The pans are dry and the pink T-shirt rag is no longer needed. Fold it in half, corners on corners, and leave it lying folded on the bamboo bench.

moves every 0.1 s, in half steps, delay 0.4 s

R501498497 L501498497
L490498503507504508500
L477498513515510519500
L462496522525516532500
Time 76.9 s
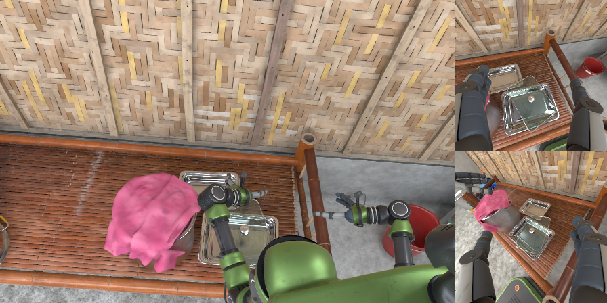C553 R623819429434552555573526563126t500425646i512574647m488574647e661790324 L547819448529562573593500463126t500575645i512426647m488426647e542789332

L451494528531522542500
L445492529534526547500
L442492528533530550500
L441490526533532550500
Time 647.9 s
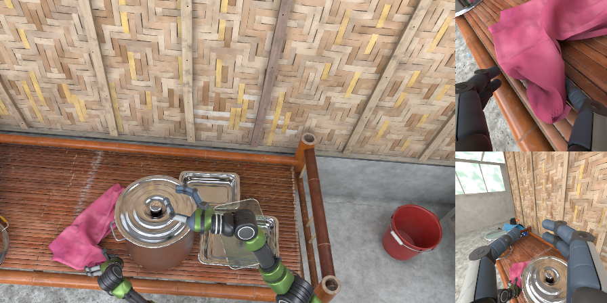C553 R484772407422496563563500578035t500473646i512526647m488526646e588839353 L397938415436568535568529568092t500555646i512445646m488446647e486939347

L521494500503498489500t500498500i500503500m500503500
L523498496501498490500t500492500i500508500m500507500
L522500494501498490500t500502500i500501500m500499500
L524500493501498490500i500499500
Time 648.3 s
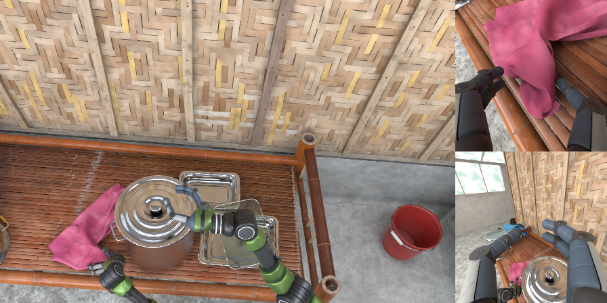C553 R484772407422496563563500578035t500473646i512526647m488526646e588839353 L401937417439571536568524569082t500550646i512449647m488450646e486938348

L525500491504498491500
L525500488504498491500m500499500
L523502484502498492500
L516502488501498493500
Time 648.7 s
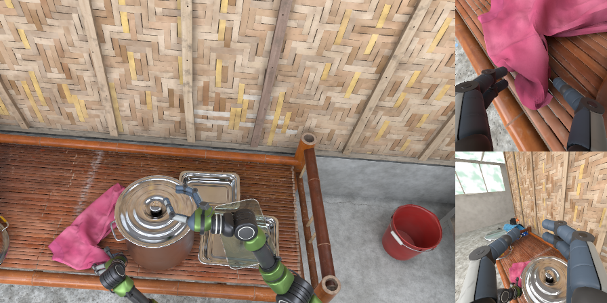C553 R484772407422496563563500578035t500473646i512526647m488526646e588839353 L404937417443574535569519570077t500547646i512453647m488453647e486939348

hold
hold
hold
Lt500496500i500504500m500504500
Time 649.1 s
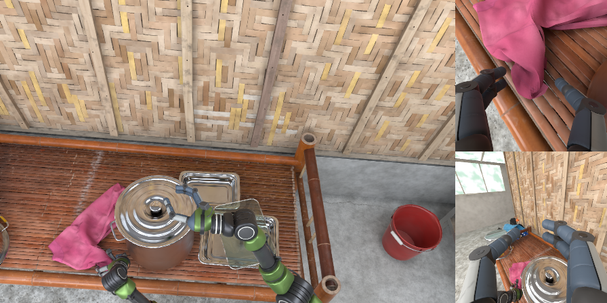C553 R485772407422496563563500578035t500473646i512526647m488526646e588839353 L408938415447577536569515571079t500549646i512452647m488452647e488941346

L500496500502500499500i500505500m500505500
Lt500495500i500505500m500505500
L500498500503498498500t500495500i500505500m500505500
Lt500495500i500505500m500505500
L500498500503498498500t500495500i500505500m500505500
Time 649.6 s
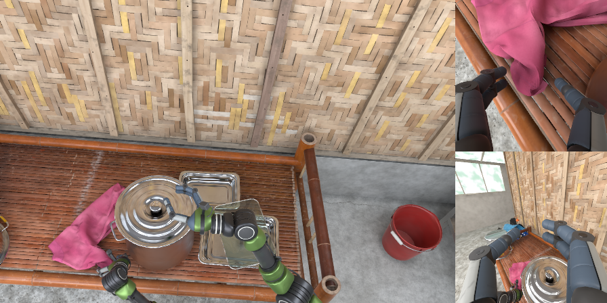C553 R485772407422496563563500578035t500473646i512526647m488526646e588839353 L409938415447577536569514571074t500546646i512455647m488455647e488941346

Lt500495500i500505500m500505500
L500498500503500498500t500495500i500505500m500505500
Lt500495500i500505500m500505500
Lt500495500i500505500m500505500
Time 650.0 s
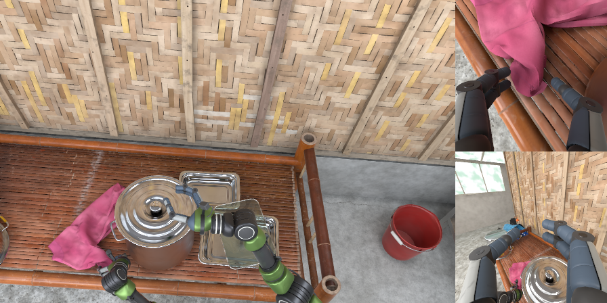C553 R484772407422496563563500578035t500473646i512526647m488526646e588839353 L408938415448577537568511572061t500540646i512461647m488461647e487941346

L500498500502500499500t500495500i500505500m500505500
L500496500502500496500t500495500i500505500m500505500
Lt500494500i500505500m500505500
Lt500494500i500505500m500505500
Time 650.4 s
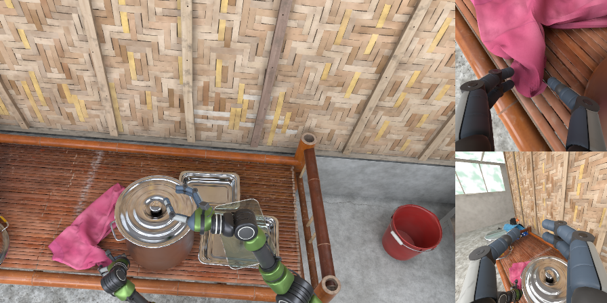C553 R484772407422496563563500578035t500473646i512526647m488526646e588839353 L408938415449577538568510572050t500534646i512467647m488467647e487941346

L503498501502500499500t500494500i500505500m500505500
L501498502t500494500i500505500m500505500
L500498500503498498500t500494500i500505500m500505500
L500498500t500494500i500505500m500505500
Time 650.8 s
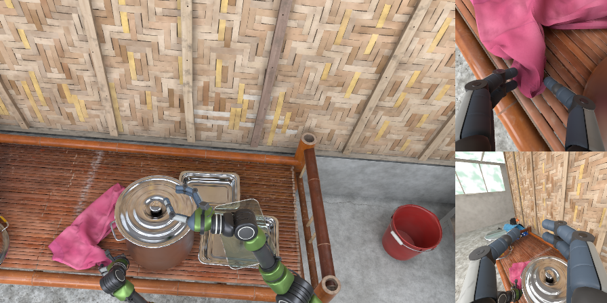C553 R484772407422496563563500578035t500473646i512526647m488526646e588839353 L408938415450578538568508572039t500528646i512472647m488472647e487940346

L500498500503500498500t500494500i500505500m500505500
L502498499503500498500t500494500i500505500m500505500
Lt500494500i500505500m500505500
Lt500494500i500505500m500505500
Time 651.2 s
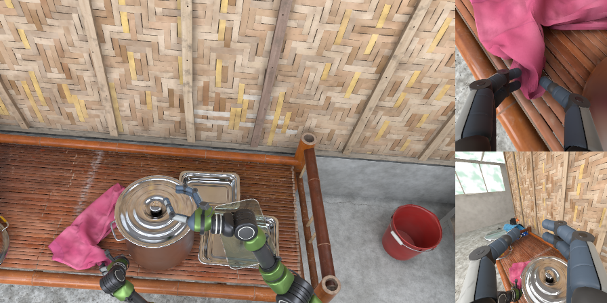C553 R484772407422496563563500578035t500473646i512526647m488526646e588839353 L408938415450577539568506573024t500520646i512479647m488478647e487940346

L499496498502500499500t500494500i500505500m500505500
Lt500494500i500505500m500505500
L502498499502500499500t500494500i500505500m500505500
L502498499t500494500i500506500m500506500
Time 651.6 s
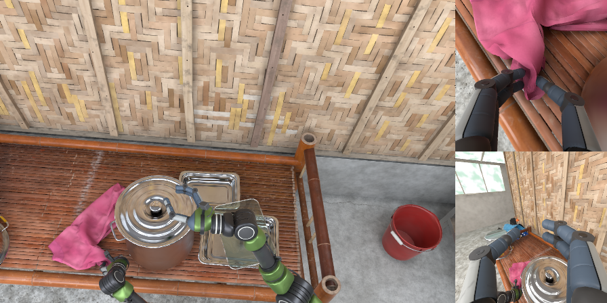C553 R484772407422496563563500578035t500473646i512526647m488526646e588839353 L408938415451577540568505573013t500513646i512484647m488483647e487941345

Lt500494500i500506500m500506500
Lt500495500i500506500m500506500
Lt500496499i500507499m500507499
Lt500497499i500508499m500508499
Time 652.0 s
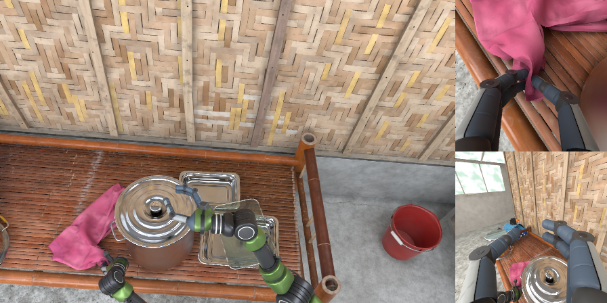C553 R484772407422496563563500578035t500473646i512526647m488526646e588839353 L408938415452577541568504573000t500506646i512489647m488489647e487941345

Li500508498m500509498
Lt500490495i500508496m500508496
Lt500479489i500516492m500516492
Lt500470481i500524487m500523487
Lt500468478i500526485m500525485
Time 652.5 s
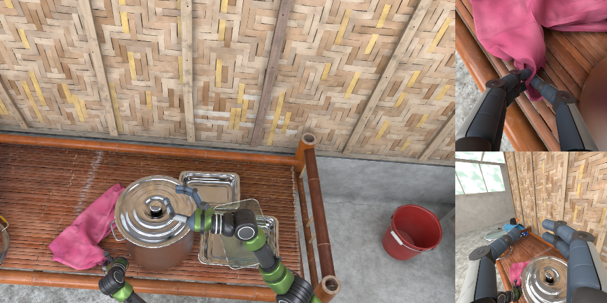C553 R484772407422496563563500578035t500473646i512526647m488526646e588839353 L408938415452577541568504573000t500504646i512493648m488494647e487941345

Lt500469479m500525486
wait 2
L495480499504498500500
L487462498507496501500
L477450497511494503500
L472454495511494503500
L463466491512492505500
L456474488510492506500
L452484484508494507500
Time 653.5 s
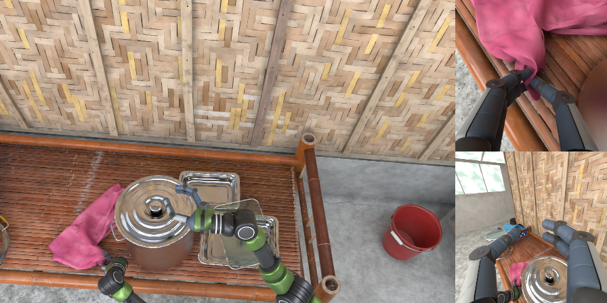C553 R484772407422496563563500578035t500473646i512526647m488526646e588839353 L407934415451576542567502574000t500504646i512493648m488494647e485939345

L450488480507494508500
L450492478505496509500
L455494477503496510500
L470496483
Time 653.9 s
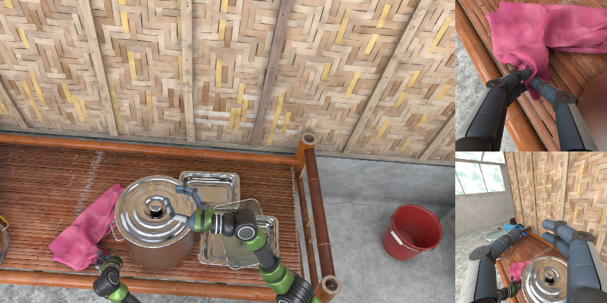C553 R484772407422496563563500578035t500473646i512526647m488526646e588839353 L399929414447572545564499577000t500504646i512493648m488494647e482936344

L485496490
hold
hold
hold
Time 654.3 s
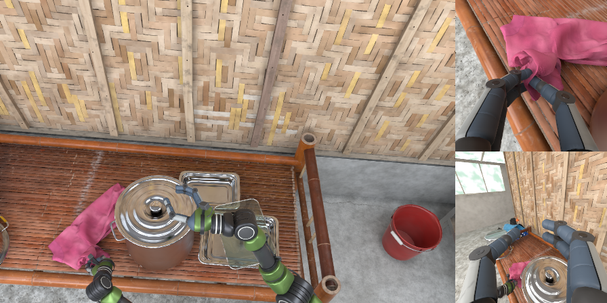C553 R484772407422496563563500578035t500473646i512526647m488526646e588839353 L391928411443568545562500579000t500504646i512493648m488494647e479934342

L516496507499498498500
L530498515
L541498523498500497500
L544498525
L541498527498500497500
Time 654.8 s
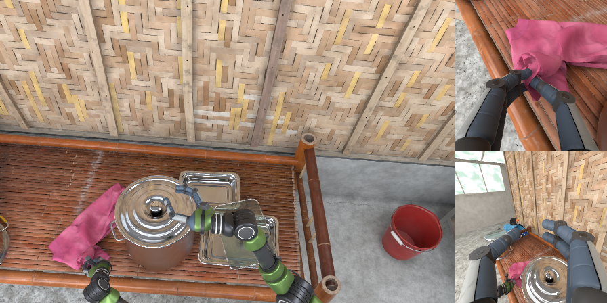C553 R484772407422496563563500578035t500473646i512526647m488526646e588839353 L390928410442568545562500579000t500504646i512493648m488494647e479934342

L538498531498500497500
L530500536497500495500
L525504539497500495500
L516512539496500493500
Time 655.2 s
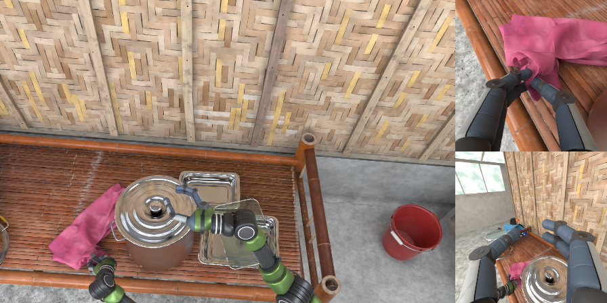C553 R484772407422496563563500578035t500473646i512526647m488526646e588839353 L397928415443570544561500579000t500504646i512493648m488494647e483937344

L510522533495500496500
L506532527
L504540516499500498500
L501544506499500498500
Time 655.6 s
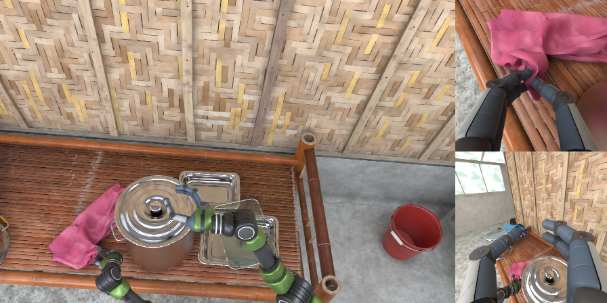C553 R485772407422496563563500578035t500473646i512526647m488526646e588839353 L402929420445572543561500579000t500504646i512493648m488494647e484936348

L501542502
L502528499
hold
L505504493
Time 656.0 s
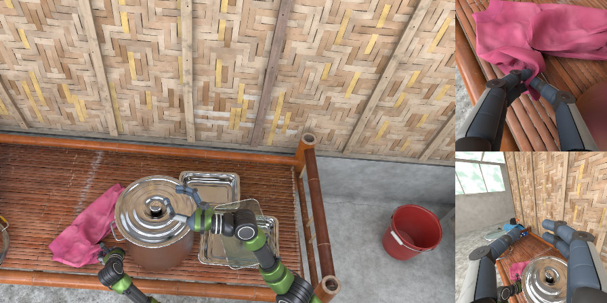C553 R485772407422496563563500578035t500473646i512526647m488526646e588839353 L402935425447574541561500579000t500504646i512493648m488494647e486937349

L508504486
L511502480
L512502477
L512500477
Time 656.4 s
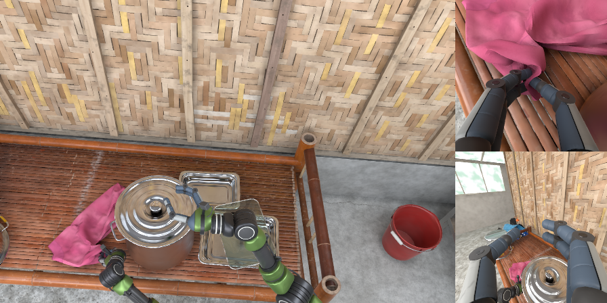C553 R485772407422496563563500578035t500473646i512526647m488526646e588839353 L403939425447574541561500579000t500504646i512493648m488494647e487938349

L513500479
L513498479
L513498479
L512498477
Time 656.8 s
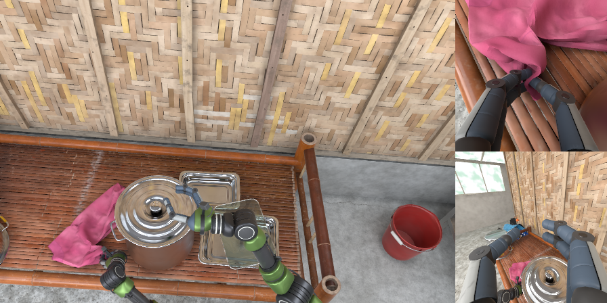C553 R484773407422496563563500578035t500473646i512526647m488526646e588839353 L404940422447574541561500579000t500504646i512493648m488494647e488941347

L511498480
L508498486
hold
hold
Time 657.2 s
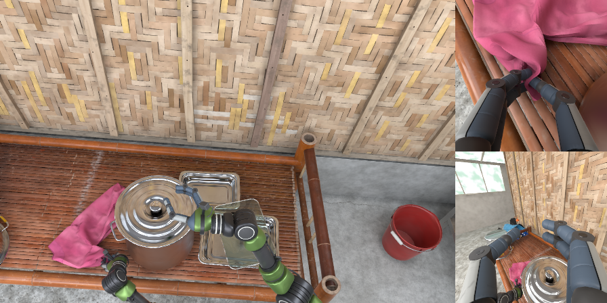C553 R485772407422496563563500578035t500473646i512526647m488526646e588839353 L407940418447574541561500579000t500504646i512493648m488494647e489943345

hold
hold
L502492496500502500500
L502484496501504502500
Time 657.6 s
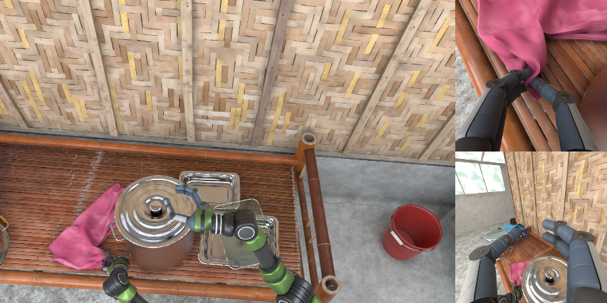C553 R485772407422496563563500578035t500473646i512526647m488526646e588839353 L408940416447574541561500579000t500504646i512493648m488494647e490944344

L503480494502506503500
L504482491504508502500
L503488489504508502500
L505494488504508502500
L505498488501508502500
L506500487501508502500
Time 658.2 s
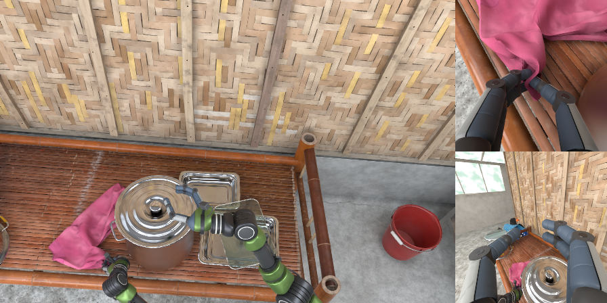C553 R484772407422496563563500578035t500473646i512526647m488526646e588839353 L408938416447573543564500577000t500504646i512493648m488494647e489944343

hold
hold
hold
hold
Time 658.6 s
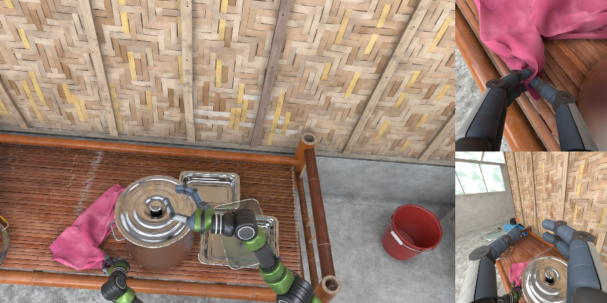C553 R485772407422496563563500578035t500473646i512526647m488526646e588839353 L409937414449572547568500574000t500504646i512493648m488494647e489944342

Li500525486
Lt500481487i500515491m500514491
Lt500508497i500492498m500491498
Lt500529500i500478500m500474500
Lt500530501i500475500m500474501
Lt500525501i500477501m500477501
Lt500511500i500487500m500489500
